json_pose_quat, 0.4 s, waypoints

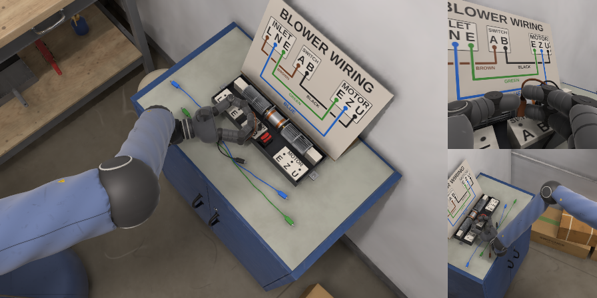R 995 -467 85, 79 -61 0, -61 -79 -2, 3, tips 0 -14 158, 15 9 160, -15 14 160. Base. Camera 536 -735 1184, 28 23 -93, 64 -77 0
{"arm": {"position": [0.995, -0.467, 0.085], "rotation": [0.222, 0.665, -0.237, 0.672], "gripper": 0.003, "thumb": [0.000, -0.014, 0.158], "index": [0.015, 0.009, 0.160], "middle": [-0.015, 0.014, 0.160]}, "base": [0.000, 0.000, 0.000]}

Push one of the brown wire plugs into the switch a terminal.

{"arm": {"position": [0.998, -0.470, 0.078], "rotation": [0.232, 0.661, -0.230, 0.675], "gripper": 0.000, "thumb": [0.000, -0.008, 0.155], "index": [0.015, 0.003, 0.157], "middle": [-0.015, 0.008, 0.157]}}
